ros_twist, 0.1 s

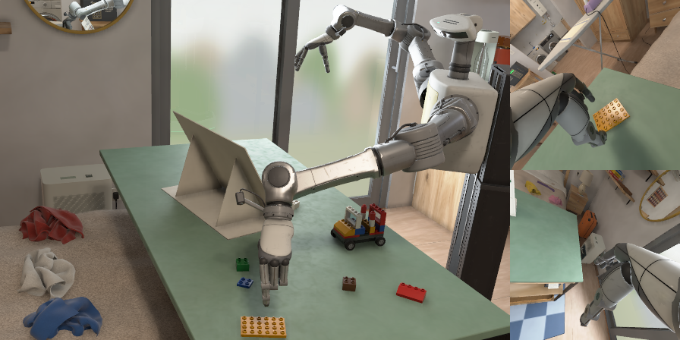R 510 -444 331, 0 0 -100, 100 0 0, 104, tips 9 -10 133, 25 112 135, 6 113 135, -11 113 131. L 511 854 86, 0 -1 -100, 13 -99 1, 45, tips 12 -9 132, 16 -93 134, 7 -47 81, -11 -43 71. Base. Camera 410 1931 749, 12 -93 -34, -99 -15 6

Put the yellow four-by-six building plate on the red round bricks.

right_twist: {linear: {x: 0.000, y: 0.000, z: 0.000}, angular: {x: 0.00, y: 0.00, z: 0.00}}
right_gripper: {position: 0.104}
right_thumb: {thumb_x: 0.000, thumb_y: 0.000, thumb_z: 0.000}
right_index: {index_x: 0.000, index_y: 0.000, index_z: 0.000}
right_middle: {middle_x: 0.000, middle_y: 0.000, middle_z: 0.000}
right_ring: {ring_x: 0.000, ring_y: 0.000, ring_z: 0.000}
left_twist: {linear: {x: -0.003, y: 0.021, z: -0.011}, angular: {x: 0.03, y: 0.00, z: 0.26}}
left_gripper: {position: 0.045}
left_thumb: {thumb_x: 0.000, thumb_y: 0.000, thumb_z: 0.000}
left_index: {index_x: 0.000, index_y: 0.000, index_z: 0.000}
left_middle: {middle_x: 0.000, middle_y: 0.000, middle_z: 0.000}
left_ring: {ring_x: 0.000, ring_y: 0.000, ring_z: 0.000}
cmd_vel: {linear: {x: 0.000, y: 0.000}, angular: {z: 0.00}}
